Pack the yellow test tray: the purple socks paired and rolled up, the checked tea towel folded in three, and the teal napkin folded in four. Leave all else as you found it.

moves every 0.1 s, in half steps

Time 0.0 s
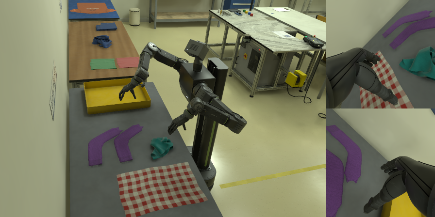C534 R454747642500600500404500473080t513490603i518589604m503590605r489590602l476588586e487691724 L535747563500600501596500527081t513510603i518411604m503410605r489410602l476412586e624736572

R502498504 L502498504
R502494504 L501492502
R502480504e499482498 L501478502e497482499
R501460502e499464498 L501460502e500462500
R501442502e501446497 L502444504e500446500
R503436503e501442497 L503436503e499440498
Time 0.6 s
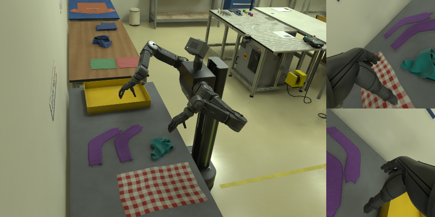C534 R454742642500600500404500473080t513490603i518589604m503590605r489590602l476588586e487686724 L535742563500600501596500527081t513510603i518411604m503410605r489410602l476412586e624732572

R503438503e501444497 L502438504e497442499
R502450504e498448496 L502450504e503446501
R501470502 L501468502e505462502
Le505480502
hold
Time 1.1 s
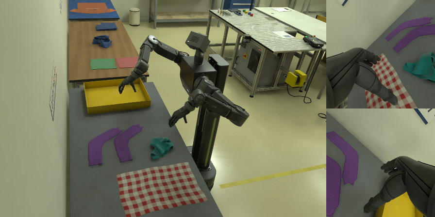C534 R454733642500600500404500473080t513490603i518589604m503590605r489590602l476588586e487677724 L535734563500600501596500527081t513510603i518411604m503410605r489410602l476412586e624723572

hold
L502498504
hold
hold
B500502498
B501508492
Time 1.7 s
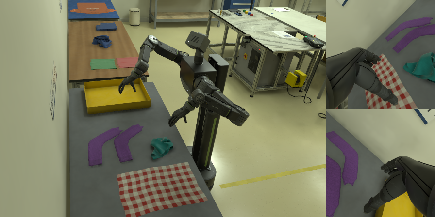C534 R454733643500600500404500473080t513490603i518589604m503590605r489590602l476588586e487677724 L535733563500600500596500527081t513510603i518411604m503410605r489410602l476412586e624722572

B502517484
B502526476
B503535468
B505542460
B506548454
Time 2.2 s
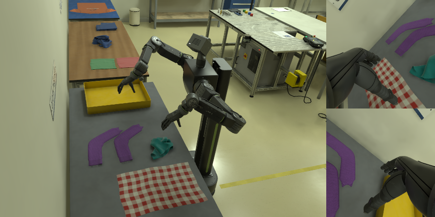C534 R452733640500600500401500484080t513490603i518589604m503590605r489590602l476588586e493677718 L523733552500600501599500516081t513510603i518411604m503410605r489410602l476412586e615722554

B506553450
B507557446
B508559444
B508560443
B507559444
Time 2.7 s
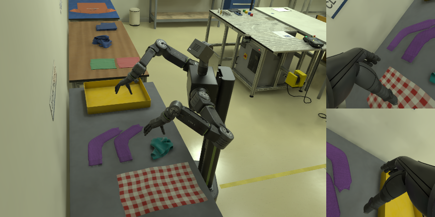C534 R447733637500600500400500504080t513490603i518589604m503590605r489590602l476588586e503677706 L500734536500600501600500496081t513510603i518411604m503410605r489410602l476412586e590722521

B507557445
B506554449
B506549454
B505543459
B504536466
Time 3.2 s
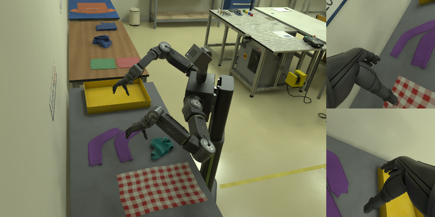C534 R443733636500600500402500521080t513490603i518589604m503590605r489590602l476588586e510677694 L477734527501600501598500479081t513510603i518411604m503410605r489410602l476412586e563722496

B503528474
B502519482
B501510490
hold
hold
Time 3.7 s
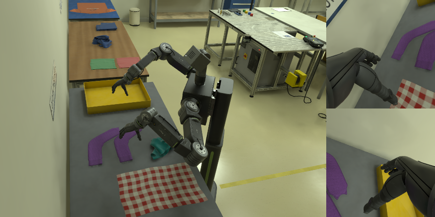C534 R442733636500600500403500525080t513490603i518589604m503590605r489590602l476588586e512677689 L471733526501600500597500474081t513510603i518411604m503410605r489410602l476412586e553722488

hold
hold
hold
hold
hold
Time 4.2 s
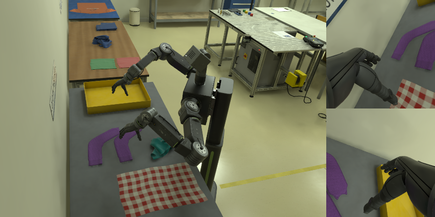C534 R442733635500600500403500525080t513490603i518589604m503590605r489590602l476588586e512677689 L471734526501600501597500474081t513510603i518411604m503410605r489410602l476412586e553722489

hold
hold
L502500499
L499504498502502499500
L497510497506504498500e496512502
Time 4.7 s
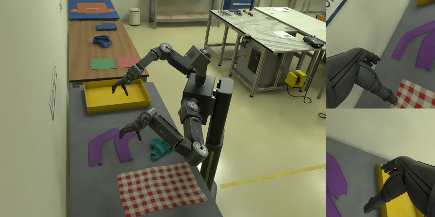C534 R442733636500600500403500525080t513490603i518589604m503590605r489590602l476588586e512677689 L471734526501600501597499474081t513510603i518411604m503410605r489410602l476412586e553723489

L492518497509506496500e488520503
L489524494511508495500e486528504
L484534494515512494500e485534504
L478542494517514495500e479536507
L473550498519518494500e473542509
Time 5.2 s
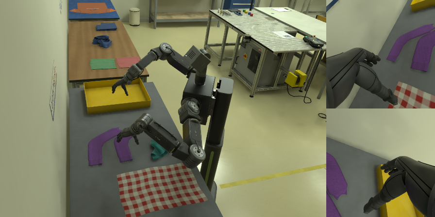C534 R442733636500600500403500525080t513490603i518589604m503590605r489590602l476588586e512677689 L468740525505599510594499467081t513510603i518411604m503410605r489410602l476412586e551728489

L468558503522520495500e466546512
L465564509524524494500e465554515
L460572517526528495500e458556518
L454576529525530498500e449556522
L449580539526534500500e439552526
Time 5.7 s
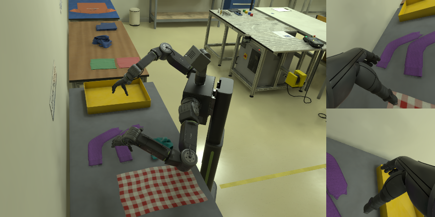C534 R442733636500600500403500525080t513490603i518589604m503590605r489590602l476588586e512677689 L460754528512596525587502450081t513510603i518411604m503410605r489410602l476412586e543738492

L445582550524536500500e432548529
L444582557520538502500e427542532
L441580565518540505500e421534534
L440576569515540509500e415526536
L439570572511540510500e414518539
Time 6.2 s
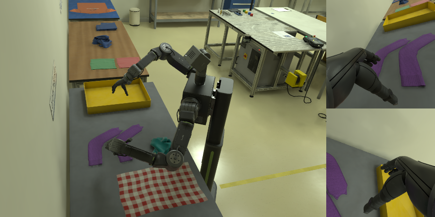C534 R442733636500600500403500525080t513490603i518589604m503590605r489590602l476588586e512677689 L448770540519592534570511429081t513510603i518411604m503410605r489410602l476412586e528746498

L440564569507538512500e413508540
L443556564504538514500e413496540
L443548555498536516500e416484538
L445540543493532518500e420476537
L445532530489530520500e425468534
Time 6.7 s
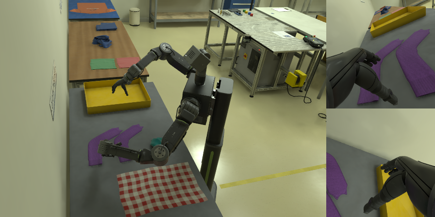C534 R442733636500600500403500525080t513490603i518589604m503590605r489590602l476588586e512677689 L436781551520593530548517414081t513510603i518411604m503410605r489410602l476412586e511745506

L446524517487526521500e431462532
L447516503483524522500e438458529
L449506492481520521500e446458527
L453500481481518521500e456456523
L457492475480514519500e459456520
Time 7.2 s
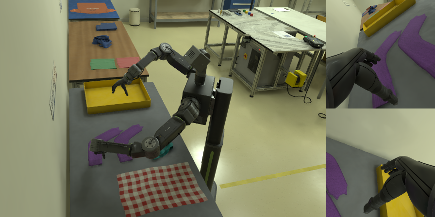C534 R442733636500600500403500525080t513490603i518589604m503590605r489590602l476588586e512676689 L425785550510598517532513406081t513510603i518411604m503410605r489410602l476412586e499737512

L461488469482512519500e466456517
L466486467481510517500e470460515
L473484468484508513500e478470514
L479486472488504512500e482474510
L487488480491502508500
